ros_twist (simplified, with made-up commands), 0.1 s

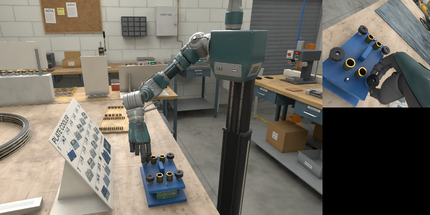R 547 -60 86, 1 0 -100, 49 87 1, 21, tips 13 31 123, 24 67 125, 6 65 125, -10 40 63, -21 40 57. Base. Camera 1042 529 545, -67 -67 -32, -71 71 0

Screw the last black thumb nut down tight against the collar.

twist: {linear: {x: -0.005, y: 0.000, z: -0.001}, angular: {x: 0.02, y: 0.01, z: -1.93}}
gripper: {position: 0.006}
thumb: {thumb_x: 0.000, thumb_y: 0.000, thumb_z: 0.000}
index: {index_x: 0.001, index_y: -0.011, index_z: 0.001}
middle: {middle_x: 0.000, middle_y: 0.000, middle_z: 0.000}
ring: {ring_x: 0.001, ring_y: 0.000, ring_z: -0.013}
little: {little_x: 0.000, little_y: 0.000, little_z: 0.000}
cmd_vel: {linear: {x: 0.000, y: 0.000}, angular: {z: 0.00}}
